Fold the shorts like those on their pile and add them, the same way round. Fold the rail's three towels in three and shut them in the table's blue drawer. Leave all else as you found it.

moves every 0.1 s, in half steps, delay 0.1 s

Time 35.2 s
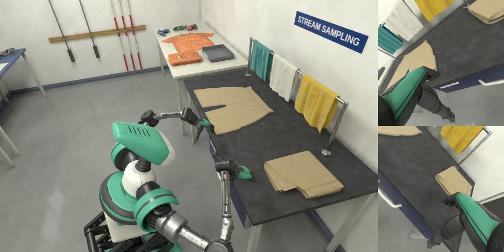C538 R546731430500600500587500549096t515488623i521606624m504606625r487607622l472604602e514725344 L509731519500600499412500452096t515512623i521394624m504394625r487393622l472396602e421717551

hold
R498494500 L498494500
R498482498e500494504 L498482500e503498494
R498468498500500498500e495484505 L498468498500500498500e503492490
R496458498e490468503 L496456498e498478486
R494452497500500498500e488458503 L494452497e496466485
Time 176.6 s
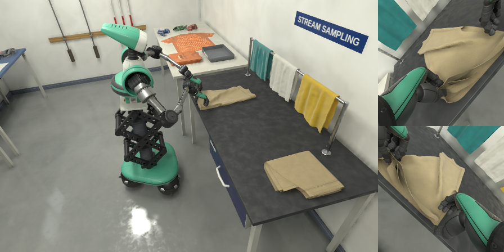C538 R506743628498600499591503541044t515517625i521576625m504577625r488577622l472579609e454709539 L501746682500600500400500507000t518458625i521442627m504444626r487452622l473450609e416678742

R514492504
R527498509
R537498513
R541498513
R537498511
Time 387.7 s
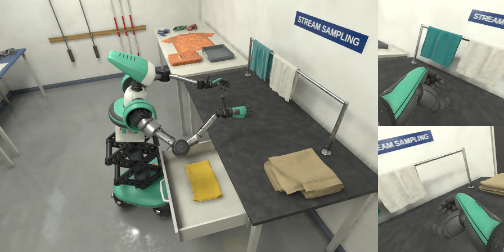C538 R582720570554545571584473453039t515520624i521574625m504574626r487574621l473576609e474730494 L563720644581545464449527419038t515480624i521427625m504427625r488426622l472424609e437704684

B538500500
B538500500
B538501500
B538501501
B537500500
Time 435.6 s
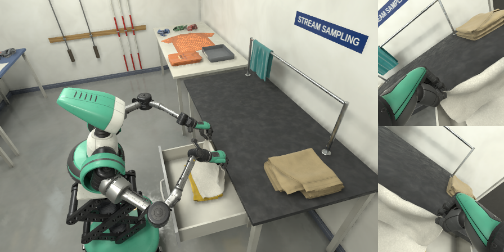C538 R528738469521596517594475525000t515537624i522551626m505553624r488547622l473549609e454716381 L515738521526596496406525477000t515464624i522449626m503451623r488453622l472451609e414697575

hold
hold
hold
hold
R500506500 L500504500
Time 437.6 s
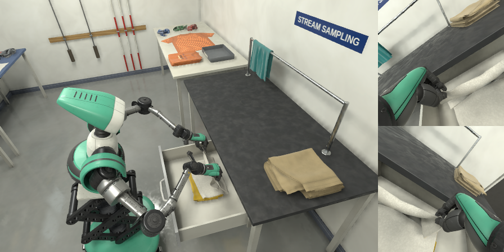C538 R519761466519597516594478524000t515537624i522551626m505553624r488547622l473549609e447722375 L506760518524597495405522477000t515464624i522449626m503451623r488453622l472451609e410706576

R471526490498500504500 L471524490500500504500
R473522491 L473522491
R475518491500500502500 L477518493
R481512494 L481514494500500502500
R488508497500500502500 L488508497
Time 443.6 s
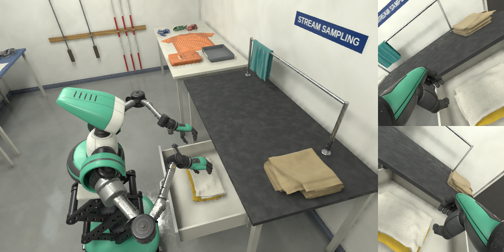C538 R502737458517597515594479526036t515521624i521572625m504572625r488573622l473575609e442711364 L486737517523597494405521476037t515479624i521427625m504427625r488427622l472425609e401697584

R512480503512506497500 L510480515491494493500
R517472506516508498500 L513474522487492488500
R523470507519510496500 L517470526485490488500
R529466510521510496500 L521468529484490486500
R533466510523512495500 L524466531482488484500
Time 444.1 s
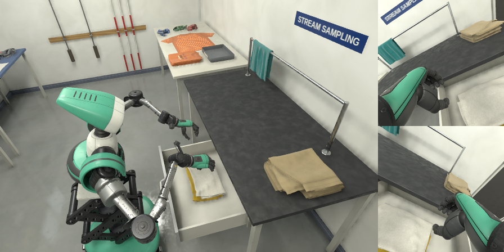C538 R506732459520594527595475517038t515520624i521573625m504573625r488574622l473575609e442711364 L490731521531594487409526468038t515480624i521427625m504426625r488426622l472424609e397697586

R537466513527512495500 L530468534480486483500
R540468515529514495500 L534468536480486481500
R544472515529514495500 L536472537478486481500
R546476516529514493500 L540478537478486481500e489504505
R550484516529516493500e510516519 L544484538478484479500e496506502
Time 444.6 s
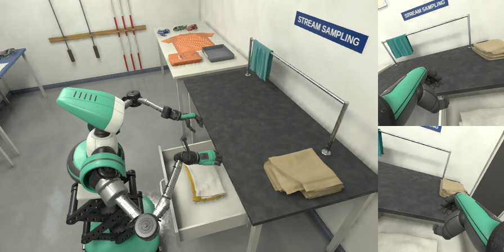C538 R517723464528585546595469499038t515520624i521573625m504573625r488574622l473575609e444714367 L499723530547584475418531452038t515480624i521427625m504426625r488426622l472424609e393698588

R552490516531516494500 L546490538476484479500
R554494519531516494500 L548494536476484479500
R556498519529516493500 L550496536478484479500
R558496519529514493500 L552498535478484481500
R558498519529514495500 L554498533478486481500
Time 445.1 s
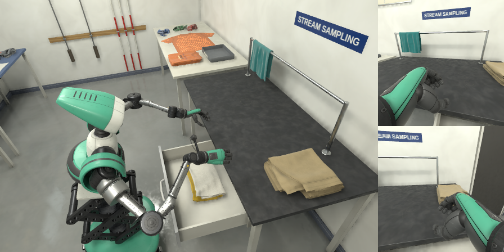C538 R532720469539569561592468478038t515520624i521573625m504573625r488574622l473575609e447720374 L513720539565568467432533434038t515480624i521427625m504426625r488426622l472424609e393702587

R558498519527514495500 L555500531480486481500
R556500519525514495500e513524544 L553500529482488484500e526518483
R552500516523512495500 L549500526484488484500e526516483
R548500516521512494500 L545498524484488486500
R543500513519510496500 L540500519485490488500
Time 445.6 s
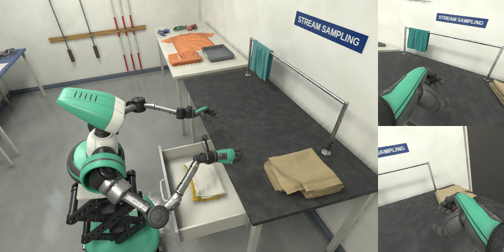C538 R547720474548552570587471461038t515520624i521573625m504573625r488574622l473575609e450727385 L527720547578552465445530422038t515480624i521427625m504426625r488426622l472424609e399708583

R533502512514508498500 L532500516489492491500
R519500506508504497500 L519500508495496493500
hold
hold
hold
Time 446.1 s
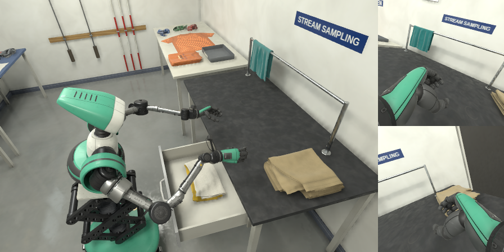C538 R553720477552545573585473455038t515520624i521573625m504573625r488574622l473575609e452730393 L533720550582545465450527418038t515480624i521427625m504426625r488426622l472424609e403711580

hold
hold
B501504500
B504513500
B507523499
B510532499
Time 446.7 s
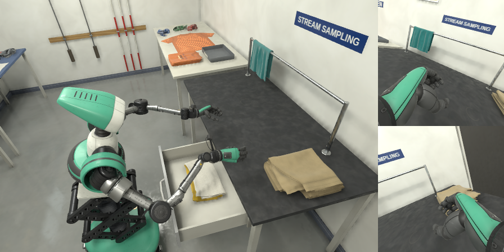C538 R553720479553544573585473455038t515520624i521573625m504573625r488574622l473575609e452730395 L533719552582545465450528418038t515480624i521427625m504426625r488426622l472424609e403711582

B513540499
B515547499
B517553499
B518559499
B520564498
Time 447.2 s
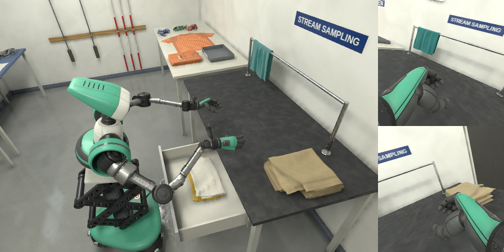C538 R554720504553545572585473455038t515520624i521573625m504573625r488574622l473575609e452730417 L535720577582545465450527418038t515480624i521427625m504426625r488426622l472424609e405711604

L500500504 B521567498
B522569499
B521569499
B521567498
B520565498
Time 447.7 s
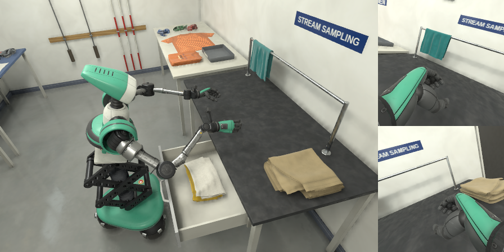C538 R556720540553545572585473454038t515520624i521573625m504573625r488574622l473575609e453730453 L537720613582545464449527418038t515480624i521427625m504426625r488426622l472424609e407711640

B519561499
B518556499
B516549499
B513542499
B510534499
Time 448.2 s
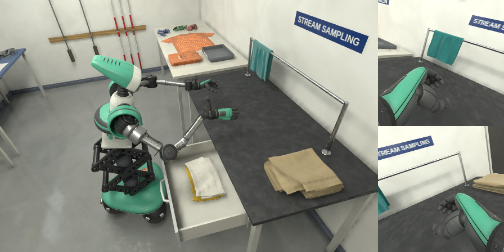C538 R558720570554545572584473454038t515520624i521573625m504573625r488574622l473575609e455730484 L539720643581545464449527419038t515480624i521427625m504426625r488426622l472424609e409711672

B508525499
B505515500
B502506500
B502503500
B506505500
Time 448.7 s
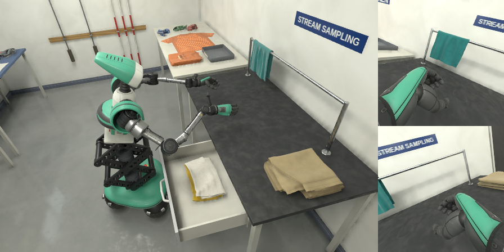C538 R558720579554545571584473454038t515520624i521573625m504573625r488574622l473575609e455730496 L540720652581545463448527419038t515480624i521427625m504426625r488426622l472424609e410711684

B510508500
B514512500
B517515500
B521518500
B524520500
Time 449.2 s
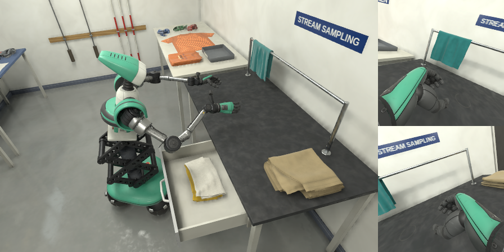C538 R563720586554545572584473454038t515520624i521573625m504573625r488574622l473575609e459730502 L545720659581545464449527419038t515480624i521427625m504426625r488426622l472424609e414711690

B528523499
B530526499
B533528500
B535530500
B537531500
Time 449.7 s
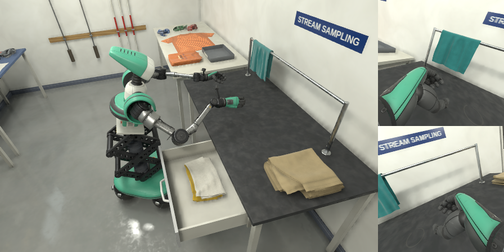C538 R575720602554545572584473453038t515520624i521573625m504573625r488574622l473575609e470730518 L556720676581545464449527419038t515480624i521427625m504426625r488426622l472424609e426711706

B537533499
B538533499
B539533499
B539533500
B538533500
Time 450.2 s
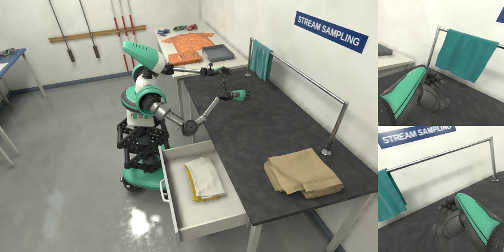C538 R590720623554545571584473453038t515520624i521573625m504573625r488574622l473575609e485730539 L572720697581545463448527419038t515480624i521427625m504426625r488426622l472424609e441711727

B537532500
B535530500
B533529500
B531527499
B529525499
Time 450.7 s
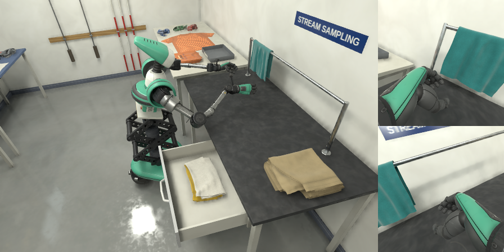C538 R604720643554545571584473453038t515520624i521573625m504573625r488574622l473575609e500730559 L586720717581545463448527419038t515480624i521427625m504426625r488426622l472424609e455711747

B526522500
B523519500
B519516500
B516513500
B512510500
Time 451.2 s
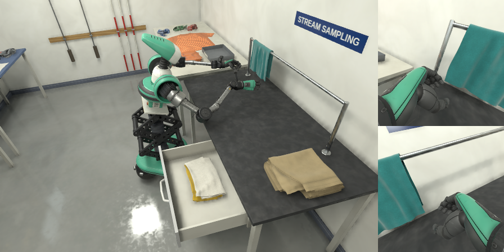C538 R614720656554545571584473453038t515520624i521573625m504573625r488574622l473575609e509730573 L595720729581545463448527419038t515480624i521427625m504426625r488426622l472424609e465711761

B508507500
hold
hold
hold
hold
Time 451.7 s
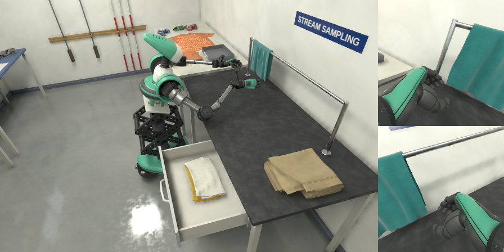C538 R615720659554545571584473453038t515520624i521573625m504573625r488574622l473575609e512730577 L597720732581545463448527419038t515480624i521427625m504426625r488426622l472424609e468711765

hold
R507502509 L507502505500496498500
R514502518 L513500506502494496500
R519504524 L517502506502492496500
R521506527500498500500 L521502511503488494500
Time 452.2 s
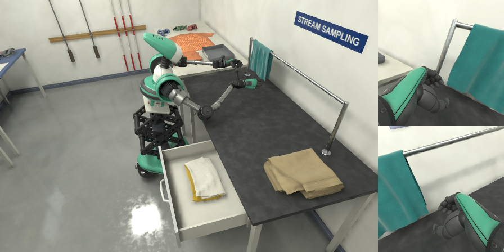C538 R617720661554545571584473453038t515520624i521573625m504573625r488574622l473575609e513730579 L599720733583544466451529418038t515480624i521427625m504426625r488426622l472424609e469712764

R523508527 L523504511503486494500
R525508525 L523504509503486494500
R525506523 L525506509503486492500
R528506521500500500500 L527506507503486492500
R530506518 L531506508503490494500
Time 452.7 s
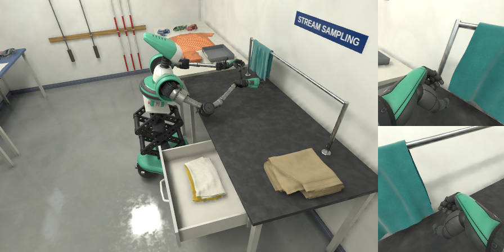C538 R624723668553545572585473454038t515520624i521573625m504573625r488574622l473575609e516729588 L606721736589540477462533413038t515480624i521427625m504426625r488426622l472424609e474715758

R531508514 L533504508502494498500e527496473
R529508512500500500500 L533506510e525492475
R529506510 L533506508e523494475
R525504509 L527506507e521496476
R519504508 L522504503e519496480
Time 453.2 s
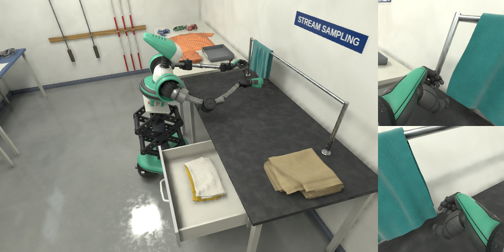C538 R632725671553545572585473455038t515520624i521573625m504573625r488574622l473575609e519725596 L615723738590539481466535413038t515480624i521427625m504426625r488426622l472424609e481715751

R513500510 L518500498
R508500513 L515500494
R504498515 L511498491
R500496516 L508498487
R498498516 L506496487
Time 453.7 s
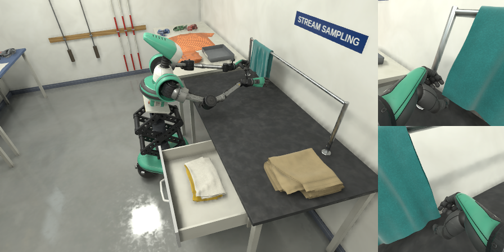C538 R635725675553545572585473455038t515520624i521573625m504573625r488574622l473575609e520723601 L619724737590540481466535413038t515480624i521427625m504426625r488426622l472424609e485714746

R496496516 L504494486
R494496515 L504494486
R494494513 L501496488
R497494510 L501496490
R497492506 L501494492
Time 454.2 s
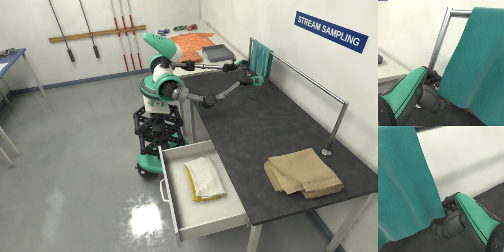C538 R634724679553545572585473454038t515520624i521573625m504573625r488574622l473575609e520722604 L620723734590540481466535413038t515480624i521427625m504426625r488426622l472424609e487714744

R498490504 L501494494
R498490504 L501494494
R498490504 L499496494
R498490502 L498496496
R498492502
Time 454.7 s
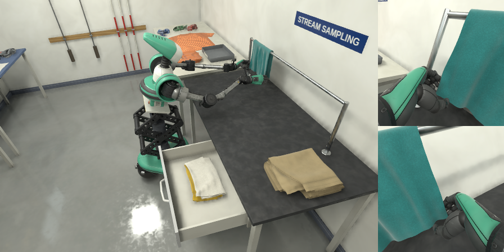C538 R633722680553545572585473454038t515520624i521573625m504573625r488574622l473575609e521722605 L620722732590540481466535413038t515480624i521427625m504426625r488426622l472424609e487714743

hold
hold
hold
hold
hold
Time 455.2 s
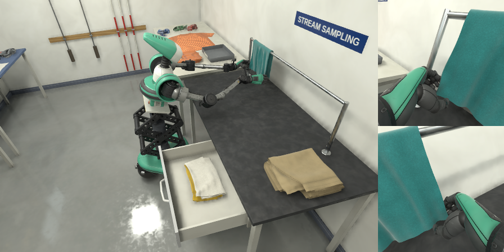C538 R633722680553545572585473454038t515520624i521573625m504573625r488574622l473575609e521722605 L620722732590540481466535413038t515480624i521427625m504426625r488426622l472424609e487714743

hold
L500498500
hold
hold
hold
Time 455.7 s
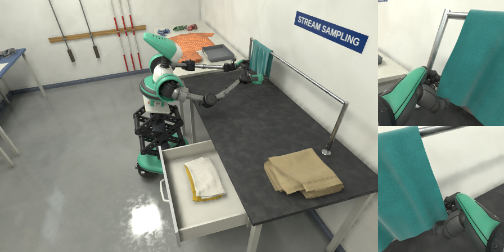C538 R633722680553545572585473454038t515520624i521573625m504573625r488574622l473575609e521722605 L620722732590540481466535413038t515480624i521427625m504426625r488426622l472424609e487714743

hold
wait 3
R500496500t500504500i500495500m500495500r500495500l500495500 Lt500495500i500504500m500505500r500505500l500506500
R500494500e505492495
R500494500t500504500i500495500m500495500r500495500l500495500 Lt500495500i500504500m500505500r500505500l500505500
R500494498t500504500i500495500m500495500r500495500l500495500 L498496500t500496500i500504500m500505500r500505500l500505500
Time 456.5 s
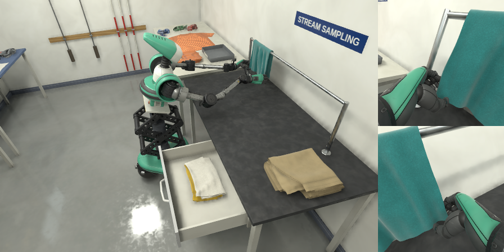C538 R633721680553545572585473454032t515523624i521570625m504569625r488570622l472572609e521721605 L620722732590540481466535413031t515476624i521430625m504430625r488430622l472429609e487714743

Ri500495500m500495500r500495500l500495500 Lt500496500i500504500m500505500r500505500l500505500
Rt500503500i500495500m500495500r500495500l500495500 L500498500t500496500i500504500m500505500r500505500l501505500
R500498500t500503500i500495500m500495500r500495500l500495500 Lt500496500i500504500m500505500r500505500l501505500
Rt500504500i500495500m500495500r500495500l500495500 Lt500496500i500504500m500505500r500505500l500505500
Rt500504500i500495500m500495500r500495500l500495500 Lt500496500i500504500m500505500r500505500l500505500
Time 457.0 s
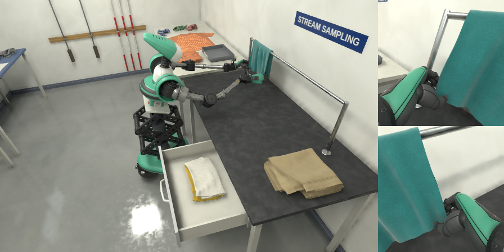C538 R634721680553545572585473454020t515527624i521562625m504562625r488563622l472564609e521720604 L620721732590540481466535413019t515471624i521436625m504438625r488437622l473436609e487714743

Rt500504500i500495500m500495500r500495500l500495500 Lt500496500i500504500m500505500r500505500l500505500
Rt500504500i500495500m500495500r500495500l500495500 Lt500496500i500504500m500505500r500505500l500505500
Rt500504500i500494500m500495500r500495500l500495500 Lt500496500i500504500m500505500r500505500l500505500
Rt500504500i500494500m500495500r500495500l500495500 Lt499496500i500504500m500505500r500505500l500505500
Rt500504500i500494499m500495500r500495500l500495500 Lt499495500i500504500m500505500r500505500l500505500
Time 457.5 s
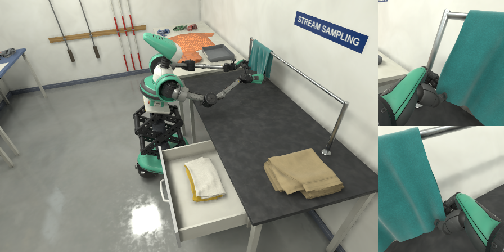C538 R634720680553545572585473454006t515533624i521554626m504554625r487555622l472556609e521720604 L620721732590540481466535413006t516465624i521442625m504446625r488445622l472444609e487714743

Rt500505500i500494498m500495500r500495500l501494500 Lt500495500i500505500m500506500r500505500l500505500
Rt500506500m500495500r500495500 Lt500493500i500505500r500505500
Rt500504499i500497499m500498499 Li500507499
Rt501519494i499489496m501494497 Lt500496498i500508498m501504498
Rt503534484i498481491m501490494 Lt501486495m501506497
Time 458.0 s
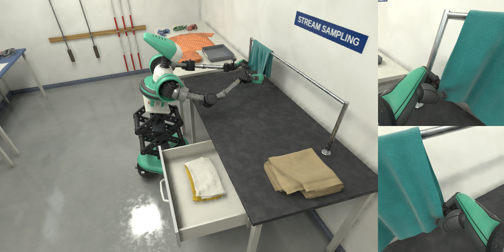C538 R634720680553545572585473454000t515535625i521551626m504549626r487547622l473549609e521720604 L620721732590540481466535413001t515464626i521445627m503449627r488453622l472451609e487714743

Rt506543476i496475488m502487493 Lt503470488i498515494m501510495
Ri497475487 Lt505456478i497521490m501514493
Rt506542476 Lt506453474i497524488m502515492
hold
hold
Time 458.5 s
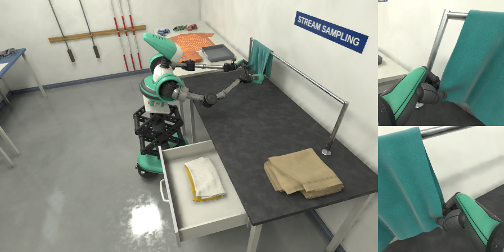C538 R634720680553545572585473454000t516537625i521550626m503545625r487547622l473549609e521720604 L620721732590540481466535413000t515463626i521447626m505450627r488453622l472451609e487714743

hold
R492500497 L490498499498502500500i497525487
R483500492 L482498498498504502500
R475500489 L474498499498508504500
R471498488 L470496498497510506500e475494539
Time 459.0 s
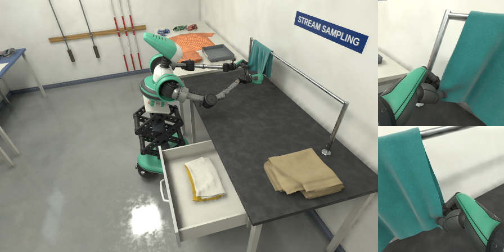C538 R632721679553545572585473454000t516538625i521550626m503545625r487547622l473549609e521722603 L619722732589540479465534413000t515462626i522447626m503450627r488453622l472451609e486714745

R469500486 L466496498497510506500e473492541
R467500486 L464496496497512506500e471494539
R469500486 L466496496495512505500e470496535
R471500486 L468496498495510505500e472494531
R475498491 L472498497498508504500e477494525
